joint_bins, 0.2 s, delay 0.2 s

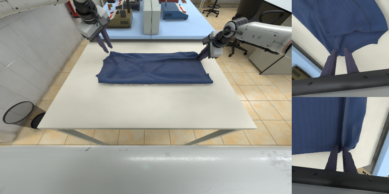R joints 93 38 -108 54 -88 50 -72, 724 -366 826, 50 0 -87, 87 0 50, 15. L joints 107 31 -106 73 -89 72 -81, 655 207 932, 37 0 -93, -78 54 -31, 24. Torso joints 274. Base. Head 0 57. Camera 140 0 1230, 55 0 -84, 0 -100 0

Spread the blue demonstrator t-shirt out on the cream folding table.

126 126 129 124 129 128 125 6 128 128 128 128 128 128 128 47 128 128 128 128 128 128
